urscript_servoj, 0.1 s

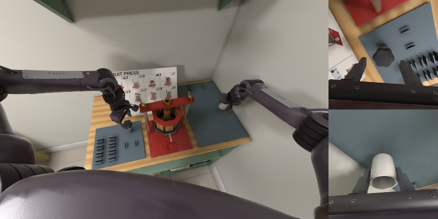R joints 72 30 -94 48 -46 -13 110, 706 -279 82, 42 -4 -90, 8 100 0, 53. L joints 99 59 -123 108 -65 -3 41, 425 291 136, 0 0 -100, -99 11 0, 72. Torso joints 828. Base. Head 11 54. Camera 130 15 729, 57 11 -82, 19 -98 0
servoj([1.2502, 0.5168, -1.6361, 0.8402, -0.8014, -0.2286, 1.9162]) # right
rq_move(132) # right
servoj([1.7278, 1.0319, -2.1440, 1.8916, -1.1264, -0.0592, 0.7121]) # left
rq_move(89) # left
set_torso([0.828])
set_base([0.000, 0.000, 0.0000])
set_head([0.1962, 0.9497])

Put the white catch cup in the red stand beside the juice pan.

servoj([1.2603, 0.6652, -1.6088, 1.1574, -0.8558, -0.3309, 1.9889]) # right
rq_move(156) # right
servoj([1.7291, 1.0330, -2.1436, 1.8931, -1.1276, -0.0592, 0.7125]) # left
set_base([0.000, 0.000, 0.0002])
